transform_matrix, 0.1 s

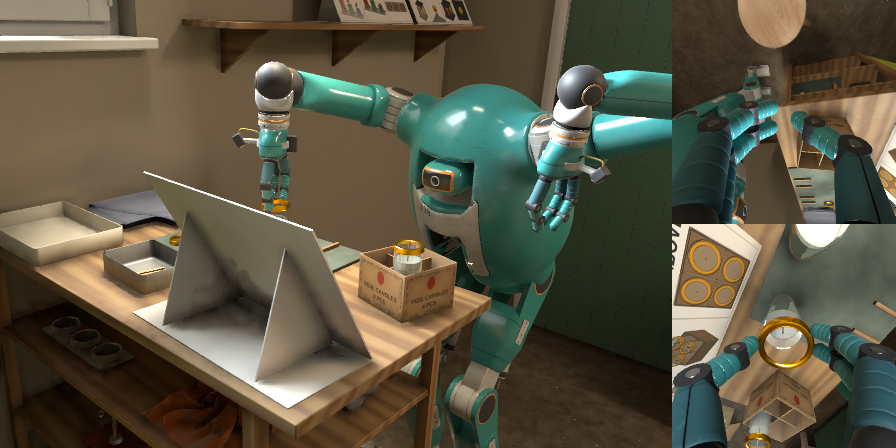R 572 -85 183, 0 -1 -100, -76 -64 0, 51, tips 0 -33 145, 12 33 146, -12 36 146. L 320 370 216, -7 -16 -98, 99 -9 -6, 12, tips 0 16 146, 12 -14 146, -12 -14 146. Base. Camera 1279 912 546, -63 -71 -32, -76 65 4
right matrix: 0.645 -0.764 0.002 0.572 -0.764 -0.645 -0.007 -0.085 0.007 0.003 -1.000 0.183; gripper: 0.051; thumb: 0.000 -0.033 0.145; index: 0.012 0.033 0.146; middle: -0.012 0.036 0.146
left matrix: 0.082 0.994 -0.073 0.320 0.982 -0.093 -0.164 0.370 -0.170 -0.058 -0.984 0.216; gripper: 0.012; thumb: 0.000 0.016 0.146; index: 0.012 -0.014 0.146; middle: -0.012 -0.014 0.146
base: 0.000 0.000 0.000

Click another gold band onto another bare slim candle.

right matrix: 0.645 -0.764 0.002 0.576 -0.764 -0.645 -0.006 -0.085 0.006 0.002 -1.000 0.170; gripper: 0.036; thumb: 0.000 -0.029 0.145; index: 0.012 0.030 0.146; middle: -0.012 0.033 0.146
left matrix: 0.082 0.994 -0.073 0.320 0.982 -0.093 -0.164 0.370 -0.169 -0.059 -0.984 0.215; index: 0.012 -0.013 0.146; middle: -0.012 -0.013 0.146
